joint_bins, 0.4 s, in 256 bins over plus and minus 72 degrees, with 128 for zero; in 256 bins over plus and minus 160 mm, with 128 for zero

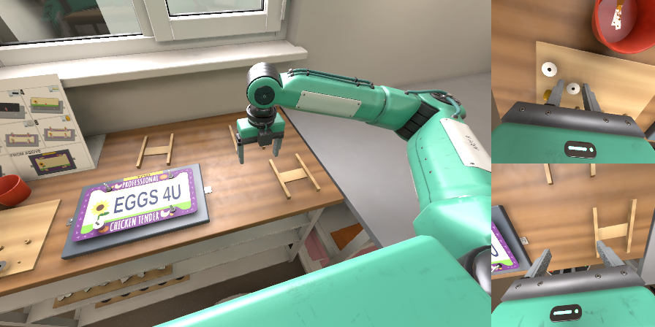R joints 83 43 -76 118 89 -100 74, 499 -167 117, 0 0 -100, 0 -100 0, 92. L joints 72 80 -79 90 87 -83 10, 524 602 20, 1 0 -100, 0 -100 0, 37. Torso joints 515. Base. Head -16 48. Camera 130 -21 524, 64 -19 -75, -28 -96 0

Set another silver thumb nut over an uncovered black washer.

128 128 128 128 128 128 128 214 138 129 124 130 130 122 129 38 128 128 128 128 128 128
